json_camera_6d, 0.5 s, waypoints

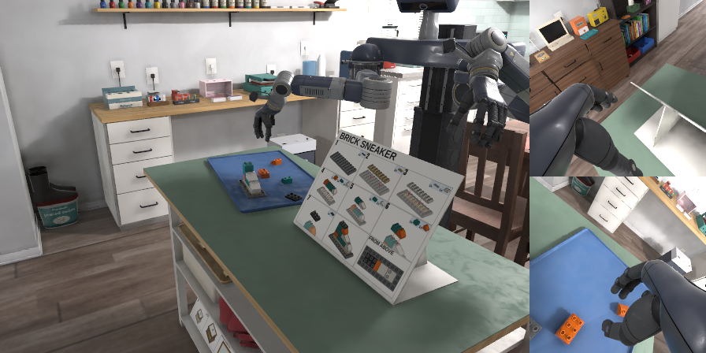R -4 -149 1550, 0 93 36, -48 -32 82, 39, tips 15 20 124, 23 74 125, 6 74 125, -10 40 66, -21 39 60. L 452 -98 950, -36 89 27, -8 -31 95, 96, tips 15 12 123, 21 -106 124, 4 -106 125, -13 -107 122, -28 -104 102. Base. Camera 569, -1 -93 -36
{"right": {"position": [-0.004, -0.149, 1.550], "rotation": [-0.875, 0.170, -0.453, -0.484, -0.316, 0.816], "gripper": 0.039, "thumb": [0.015, 0.020, 0.124], "index": [0.023, 0.074, 0.125], "middle": [0.006, 0.074, 0.125], "ring": [-0.010, 0.040, 0.066], "little": [-0.021, 0.039, 0.060]}, "left": {"position": [0.452, -0.098, 0.950], "rotation": [-0.929, -0.322, -0.184, -0.078, -0.315, 0.946], "gripper": 0.096, "thumb": [0.015, 0.012, 0.123], "index": [0.021, -0.106, 0.124], "middle": [0.004, -0.106, 0.125], "ring": [-0.013, -0.107, 0.122], "little": [-0.028, -0.104, 0.102]}, "base": [0.000, 0.000, 0.000]}

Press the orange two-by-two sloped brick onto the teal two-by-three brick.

{"right": {"position": [0.023, -0.152, 1.612], "rotation": [-0.966, 0.082, 0.245, 0.200, -0.358, 0.912], "gripper": 0.039, "thumb": [0.015, 0.020, 0.124], "index": [0.023, 0.075, 0.125], "middle": [0.007, 0.074, 0.125], "ring": [-0.010, 0.040, 0.066], "little": [-0.021, 0.039, 0.060]}, "left": {"position": [0.452, -0.098, 0.951], "rotation": [-0.929, -0.322, -0.183, -0.078, -0.313, 0.946], "gripper": 0.096, "thumb": [0.015, 0.012, 0.123], "index": [0.021, -0.106, 0.124], "middle": [0.004, -0.106, 0.125], "ring": [-0.013, -0.107, 0.122], "little": [-0.028, -0.104, 0.102]}, "base": [0.000, 0.000, 0.000]}
